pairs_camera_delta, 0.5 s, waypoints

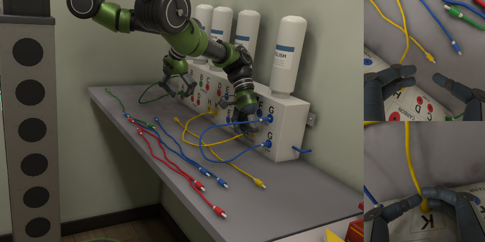R 195 47 1107, 3 92 38, -33 -35 88, 2, tips 0 -12 128, 12 3 130, -12 12 131. L -10 -83 1251, 10 94 33, -88 -7 46, 26, tips 0 22 130, 12 -21 130, -12 -21 130. Base. Camera 436, 9 -94 -34

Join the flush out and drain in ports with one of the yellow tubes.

R: position x=-2 y=+1 z=-2 rotation rx=+0.0 ry=+0.1 rz=+0.2 grip=-2 thumb thumb_x=+0 thumb_y=+11 thumb_z=-7 index index_x=+0 index_y=-9 index_z=-6 middle middle_x=+0 middle_y=-10 middle_z=-6 | L: position x=+0 y=-1 z=-1 grip=-1 thumb thumb_x=+0 thumb_y=+1 thumb_z=+0 index index_x=+0 index_y=+0 index_z=+0 middle middle_x=+0 middle_y=+0 middle_z=+1 | base forward=+0 left=-1 turn_left=+0.0
